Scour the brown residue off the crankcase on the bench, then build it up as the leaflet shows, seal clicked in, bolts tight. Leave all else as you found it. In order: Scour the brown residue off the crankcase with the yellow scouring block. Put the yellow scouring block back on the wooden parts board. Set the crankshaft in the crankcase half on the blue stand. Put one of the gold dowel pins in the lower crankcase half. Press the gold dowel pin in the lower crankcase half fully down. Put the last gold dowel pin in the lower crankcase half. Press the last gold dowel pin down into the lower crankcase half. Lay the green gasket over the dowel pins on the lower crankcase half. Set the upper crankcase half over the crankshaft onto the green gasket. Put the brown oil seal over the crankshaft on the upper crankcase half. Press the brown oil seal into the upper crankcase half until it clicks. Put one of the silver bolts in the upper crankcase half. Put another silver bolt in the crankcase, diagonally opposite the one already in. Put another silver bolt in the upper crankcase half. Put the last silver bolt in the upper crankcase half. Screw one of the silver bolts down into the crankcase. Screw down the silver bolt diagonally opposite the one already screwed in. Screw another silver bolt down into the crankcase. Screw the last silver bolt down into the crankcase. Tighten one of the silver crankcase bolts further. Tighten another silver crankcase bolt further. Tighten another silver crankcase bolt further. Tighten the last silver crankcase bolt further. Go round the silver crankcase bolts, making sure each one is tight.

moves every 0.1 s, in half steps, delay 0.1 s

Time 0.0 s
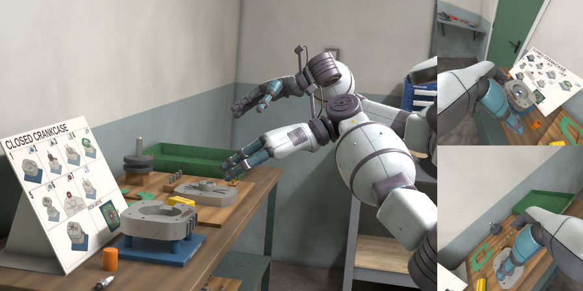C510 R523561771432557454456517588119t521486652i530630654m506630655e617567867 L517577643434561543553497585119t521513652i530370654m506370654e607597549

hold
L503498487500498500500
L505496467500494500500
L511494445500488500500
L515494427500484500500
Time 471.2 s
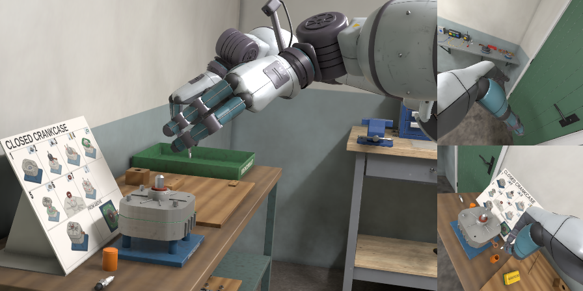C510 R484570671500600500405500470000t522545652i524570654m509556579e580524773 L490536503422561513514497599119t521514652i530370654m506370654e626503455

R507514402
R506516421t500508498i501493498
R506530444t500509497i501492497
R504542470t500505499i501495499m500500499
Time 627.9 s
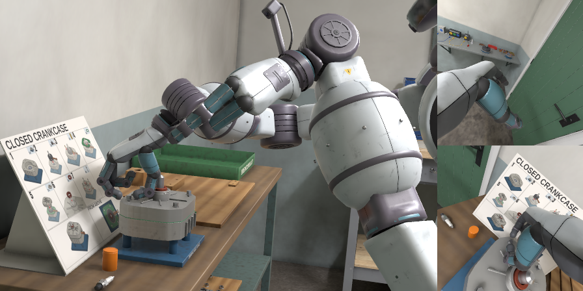C510 R453600631500600500400500496009t524537633i526580636m509555592e543567726 L490537503422561513514496599068t521502653i521382655m509446593e584596474

R500512500
R500512500
R500512500
R500500500500500500500
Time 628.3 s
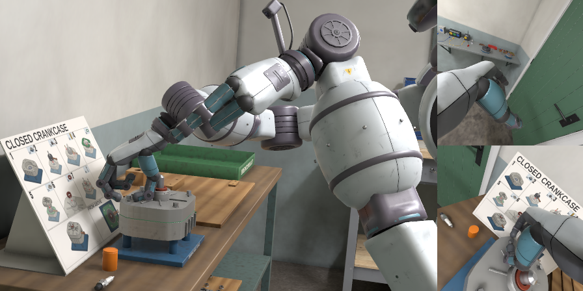C510 R453601631499600500400499496010t524537633i526581636m509555592e544568726 L490537503422561513514496599068t521502653i521382655m509446593e584595474

hold
hold
hold
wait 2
R500496500499498498500i500499499
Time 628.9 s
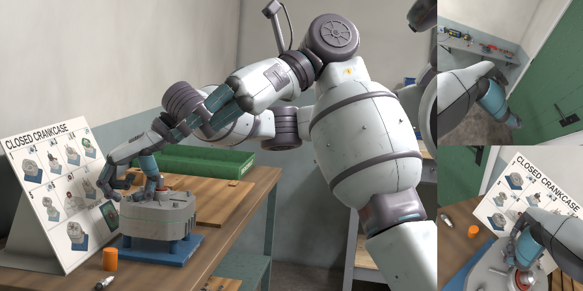C510 R453601631499600500400499496010t524537633i526580636m509555592e544568726 L490537503422561513514496599068t521502653i521382655m509446593e584596474

R500494500
R500490500
R500490500t500501500i500498500
Rt500504500i500495500
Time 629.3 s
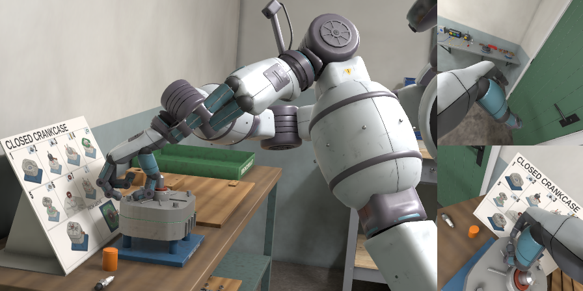C510 R453600631500600500400500495009t524537633i526579635m509555592e544568726 L490537503422561513514496599068t521502653i521382655m509446593e584596474

R500498500500502500500
Rt500504500i501495500
R500500500500502500500i501495500
R500500500500502500500t500498500i501495500
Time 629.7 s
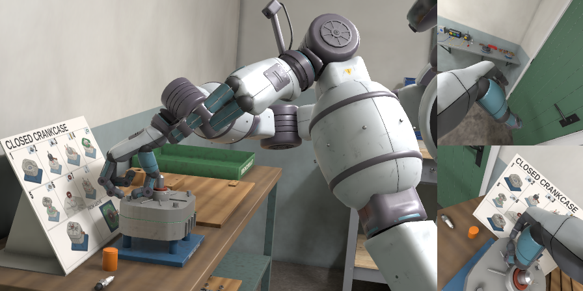C510 R453599631500600500400500496003t524541633i527574635m509555592e544567726 L490537503422561513514496599068t521502653i521382655m509446593e584595474

R500500500500510500500i500495500
R502502499502548499500i500495500
R502502499502588499500i500495500e469502428
R503502496502612499500t500503499i500499499
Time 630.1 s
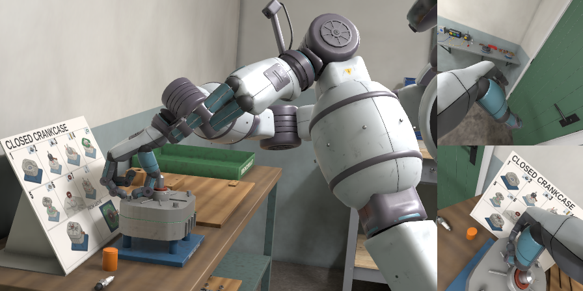C510 R453599631500600500400501509002t524539633i527569635m509555592e542568723 L490537503422561513514496599068t521502653i521382655m509446593e584595474

R504502495502616499500t501508498i501496497m500500497e459488393
R506504494503604498500t502514495i502492494m500499496e457454407
R503500496504588500500t502514494i503488493e456398433
R503500496503580498500m500500496e458360441
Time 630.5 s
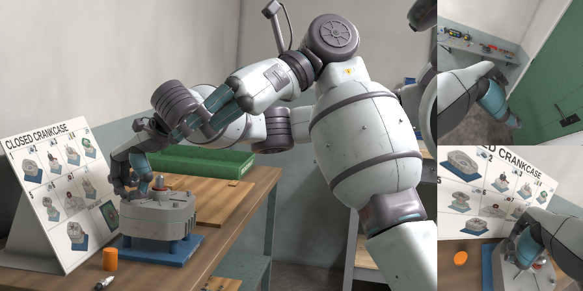C510 R454599631501600498434502575000t524543632i528568635m509554590e535565705 L490537503422561513513496599068t521502653i521382655m509446593e584595474

R501502497503588498500t502513494i501486492m500500496e465346425
R499502498503600496500m500500496e473358403
R501502497503610496500m500500496e483386388
R503502496503614496500t504514494m500500496e492420383
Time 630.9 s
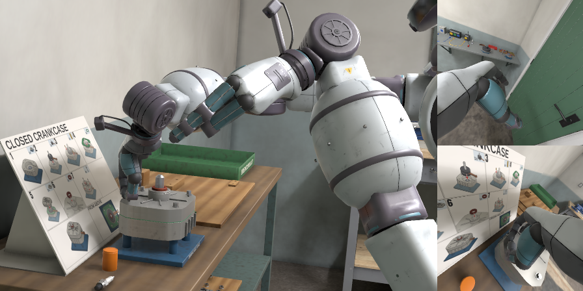C510 R454599630500600499490501599000t523543632i528568635m509554585e528537691 L490537503421561513513497599068t521502653i521382655m509446593e584595474

R502500495502584499500e497454412
R500500496502542499500m500500497
R499502498500510500500
R499502498i503485491m500501498
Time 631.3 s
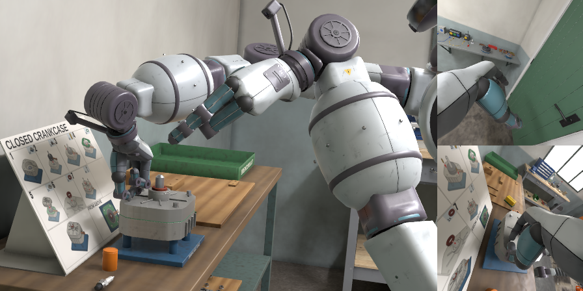C510 R455599630500600500546500589000t524544633i527569636m509554581e527526675 L490537503422561513514496599068t521502653i521382655m509446593e584595474

hold
Rt502509496i502490494
R501502497t500502499i499497499
R502502499500502500500t500499500i499500500m500499501
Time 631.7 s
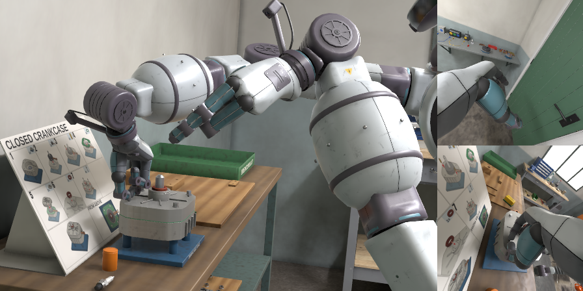C510 R455599630500600500546500589000t524544633i529568636m509555579e527527675 L490537503422561513514496599068t521502653i521382655m509446593e584596474

Rt500499500i499501500
Rt500498500
R501502497499502498500t500498500i500502500e502494495
R502502499499490498500t500495500i499504500e501496506
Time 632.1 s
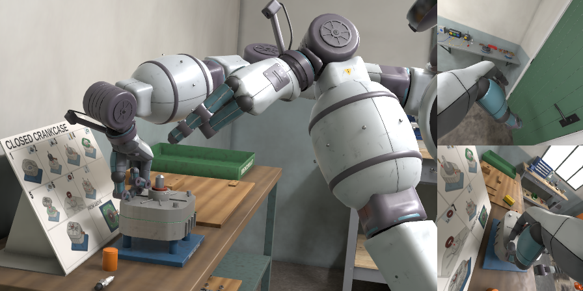C510 R455599630500600500547500588000t524542633i527570636m509554580e527527675 L490537503422561513514496599068t521502653i521382655m509446593e584596474

R500502500500454500500t500493500i498511499m500500505e501506538
R499502503500420500500t500495500i498511499m500500508e503510571
R500500504498402501500t500499501i499505500m500500508
R500496504498400501500m499500507e514448584
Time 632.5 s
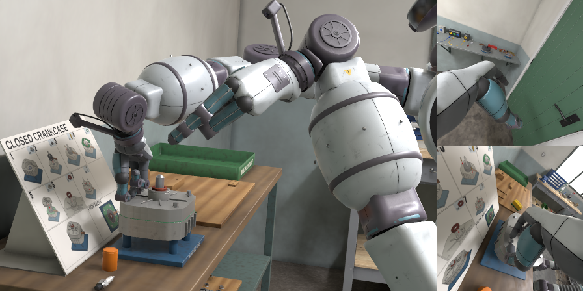C510 R455600630501600500520500598010t524536633i526579635m509554584e527527681 L490537503422561513514496599068t521502653i521382655m509446593e584596474

R500496504498400501500i500498500m499500505e520430581
R499498503498400501500e522456589
R498500501498400501500i500499500m500501502
R497502502498400501500
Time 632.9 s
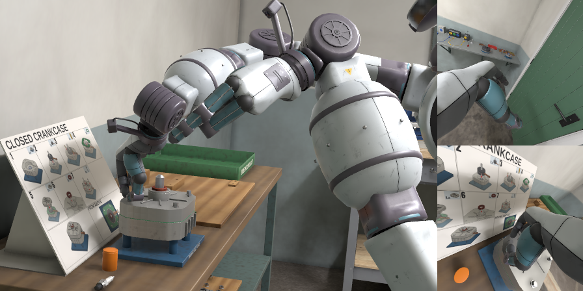C510 R455599630501600501452500588009t524537634i526579635m508554592e530518697 L490537503421560513514496599068t521502653i521382655m509446593e584596474

R496500505497400502500e533488601
R497500504496400500500
R498496501496398500500e538504598
R498500501496410500500t500502500i500497500
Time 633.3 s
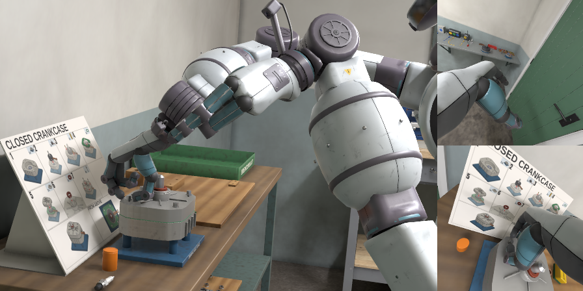C510 R454599631501600501407500536009t524537634i526579635m508554593e536516716 L490537503421561513514496599068t521502653i521382655m509446593e584596475

R497498502496448500500t501504500i501495500
Ri501495500
Rt500504500i501495500
Rt500503500i501495500
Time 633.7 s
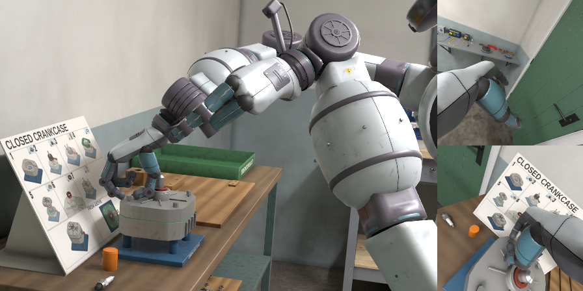C510 R454599631501600501400501496004t524540634i527575636m508554593e541518727 L490537503422561513514496599068t521502653i521382655m509446593e584596474

Rt499503500i500495500
R500502500500514500500t500504500i500495500
R503502501500552500500t500500499i500498499e483490461
R503502498500588500500t501506496i501493495m500500498e469484423
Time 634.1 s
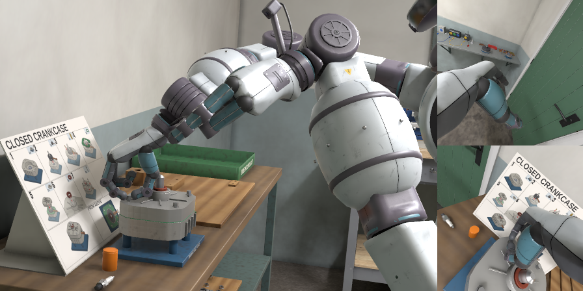C510 R454599631501600500400501497000t524543634i527571636m508554593e540518726 L490537503422561513514496599068t521502653i521382655m509446593e584596474

R503502498503610501500t502511494i503488492m500499496
R503500496504616500500t502514493i503485491e459508390
R503500496504620500500m500500496e462518382
R500498496503620498500t503515493i503484491m500500496
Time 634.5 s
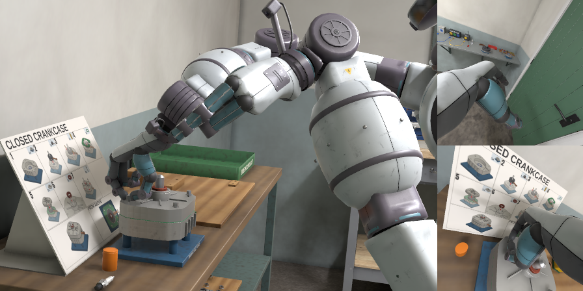C510 R454599631500600499416501555000t524544633i528571636m508554590e534518710 L490537503422561513513496599068t521502653i521382655m509446593e584595474

R500498496503620498500t502515493m500500496e473538385
R500500496502618499500m500500496e478568398
R500500496503618498500e482548393
R498502497503612498500t503512495i503488493m500500498e492504395
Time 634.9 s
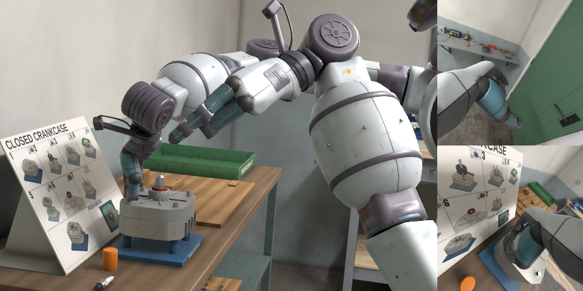C510 R455599630500600499494501600000t523544634i527570637m508554585e528526689 L490537503422561513513496599068t521502653i521382655m509446593e584595474

R498500497503574498500t501504498i501496498m500500501e497484424
R497500499502532499500t500499500i499500500m500500502
R497500502500508500500i499501500
Rt500498500
